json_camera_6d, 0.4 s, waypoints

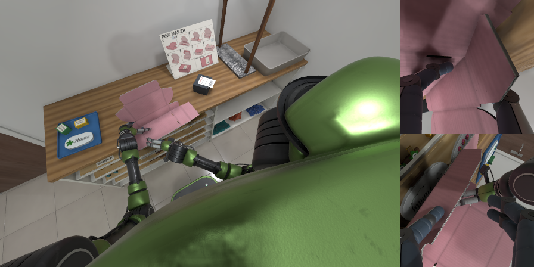R -262 43 762, -87 -21 45, -45 -4 -89, 64, tips 0 -44 146, 12 37 147, -12 37 147. L -401 -57 869, 9 -36 93, -86 -50 -12, 44, tips 0 9 148, 12 -29 147, -12 -76 147. Base. Camera 1594, 0 -43 -90
{"right": {"position": [-0.262, 0.043, 0.762], "rotation": [-0.207, 0.977, 0.058, -0.454, -0.043, -0.890], "gripper": 0.064, "thumb": [0.000, -0.044, 0.146], "index": [0.012, 0.037, 0.147], "middle": [-0.012, 0.037, 0.147]}, "left": {"position": [-0.401, -0.057, 0.869], "rotation": [-0.503, 0.787, 0.357, -0.860, -0.498, -0.115], "gripper": 0.044, "thumb": [0.000, 0.009, 0.148], "index": [0.012, -0.029, 0.147], "middle": [-0.012, -0.076, 0.147]}, "base": [0.000, 0.000, 0.000]}

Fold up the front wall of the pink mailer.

{"right": {"position": [-0.296, 0.015, 0.781], "rotation": [0.209, 0.970, 0.125, -0.601, 0.228, -0.766], "gripper": 0.054, "thumb": [0.000, -0.033, 0.145], "index": [0.012, 0.038, 0.147], "middle": [-0.012, 0.037, 0.147]}, "left": {"position": [-0.402, -0.052, 0.876], "rotation": [-0.521, 0.783, 0.339, -0.852, -0.503, -0.146], "gripper": 0.043, "thumb": [0.000, 0.005, 0.146], "index": [0.012, -0.034, 0.146], "middle": [-0.012, -0.078, 0.144]}, "base": [0.000, 0.000, 0.000]}
